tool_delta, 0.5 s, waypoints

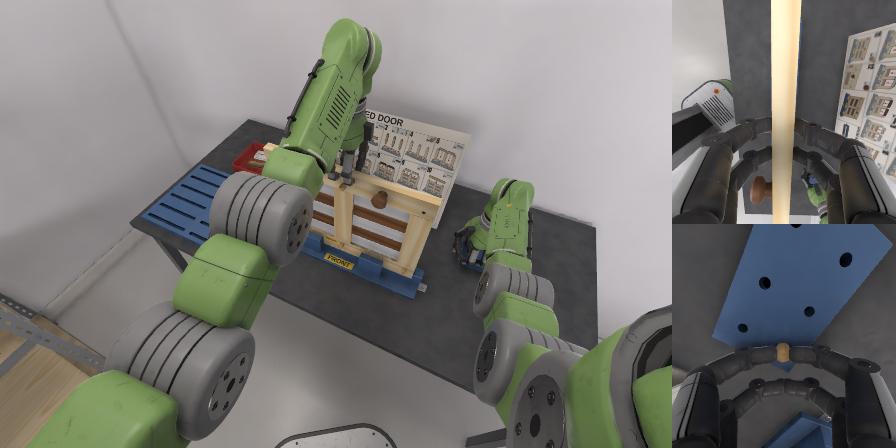R 373 784 497, -14 99 -2, 11 0 -99, 8, tips 19 -12 130, 18 12 130, -18 5 130, -18 -5 130. L 24 474 517, 0 100 0, 44 0 90, 15, tips 18 14 145, 18 -17 146, -18 -17 145, -18 14 145. Base. Head -9 52. Camera 1531, 0 79 62, 100 0 0

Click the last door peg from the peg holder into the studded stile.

R499500496500500500492t499518487i500472478m500472477r500528476 L500500499500500500485t500469481i501544471m501544470r501459473 B500500500
